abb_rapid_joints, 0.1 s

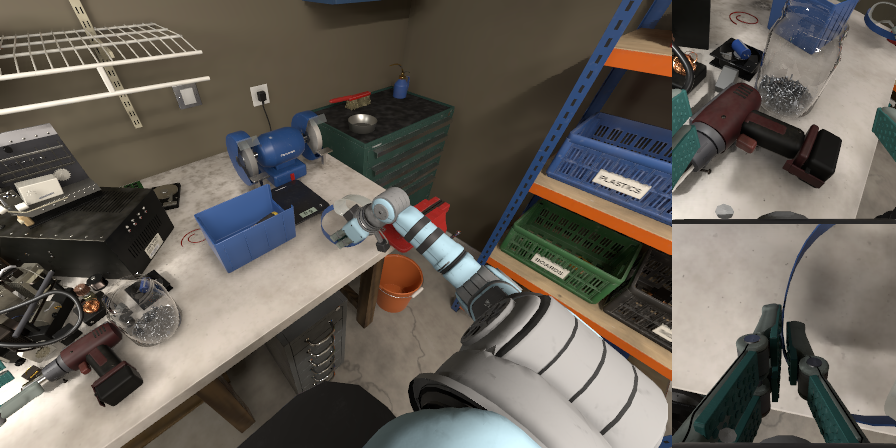R joints 13 45 97 49 -73 -7, 477 -395 79, 56 10 -82, 20 -98 2, 3. L joints 36 30 51 97 -82 -68, 535 246 133, 43 -85 -29, -81 -51 30, 120. Torso joints 443. Camera 84 -53 629, 56 -46 -69, -64 -77 0
T_ROB_R: MoveAbsJ [12.7,44.9,96.7,49.5,-72.8,-7.1], vmax, fine, tool0;
T_ROB_R: g_MoveTo 3.1;
T_ROB_L: MoveAbsJ [36.1,29.8,50.8,96.5,-82.2,-68.4], vmax, fine, tool0;
T_ROB_L: g_MoveTo 120.0;
Set_torso [443.4];

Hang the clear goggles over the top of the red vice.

T_ROB_R: MoveAbsJ [20.8,46.2,95.8,45.9,-81.2,-1.1], vmax, fine, tool0;
T_ROB_R: g_MoveTo 0.0;
T_ROB_L: MoveAbsJ [36.0,29.8,50.9,96.6,-82.2,-68.3], vmax, fine, tool0;
